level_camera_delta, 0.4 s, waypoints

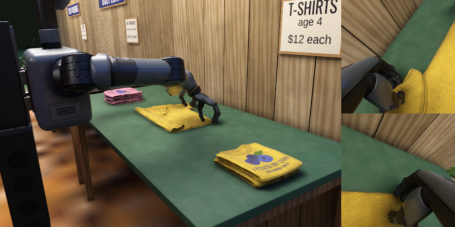R 158 423 1292, 0 100 -1, 99 0 -13, 31, tips 17 24 123, 26 72 124, 6 71 124, -15 69 121. L 79 425 1568, 1 100 0, -100 1 -1, 13, tips 18 -37 120, 25 -64 123, 6 -68 123, -14 -67 121. Base. Camera 441, -1 29 96, 100 4 0

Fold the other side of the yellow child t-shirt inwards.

R498505501500500500469t503529492i499484497m500491498r500495500 L497505500500500501487t501494500i500507499m500507499r500506500
